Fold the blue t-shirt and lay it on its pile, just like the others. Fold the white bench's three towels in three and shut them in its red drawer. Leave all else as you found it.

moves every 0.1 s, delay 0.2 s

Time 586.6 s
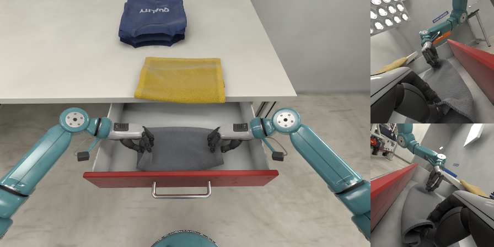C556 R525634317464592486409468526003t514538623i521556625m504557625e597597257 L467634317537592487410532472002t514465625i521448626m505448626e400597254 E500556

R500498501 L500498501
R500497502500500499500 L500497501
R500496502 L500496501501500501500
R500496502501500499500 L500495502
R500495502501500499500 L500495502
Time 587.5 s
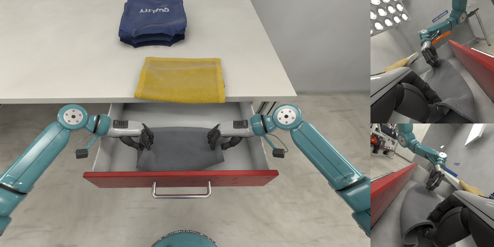C556 R525632318466593487408470526003t514538623i521556625m504557625e597596259 L467631318535593488409531472002t515465625i521448626m505448626e399596256 E500556

R500491505501500498500 L500491505501500502500
R500491506501500498500 L500491504501500502500
R500491507501499498500 L500491505501501502500
R499490508502499498500 L499491507501501502500
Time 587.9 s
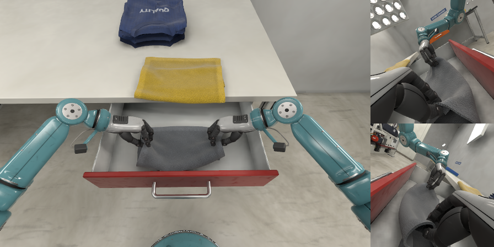C556 R525628320469594488407472525003t514538623i521556625m504557625e597595262 L467627320532594489408528473002t515465625i521448626m505448626e398595258 E500556

R499490508502500498500 L499490508502500502500
R500490508502500498500 L500490508502500502500
R501491508 L500491508502500502500
R500491509502500499500 L499491509502500502500
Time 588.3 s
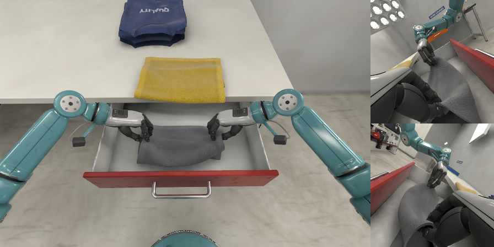C556 R525624324472595490406475524003t514538623i521556625m504557625e597593266 L467623323529595491407526474002t515465626i521448626m505448626e398593262 E500556

R500491509502500498500 L499491508502500502500
R500492509502499498500 L500492508502500501500
R500493508502499499500 L500493508502501501500
R500494508503500499500 L500494507502501501500
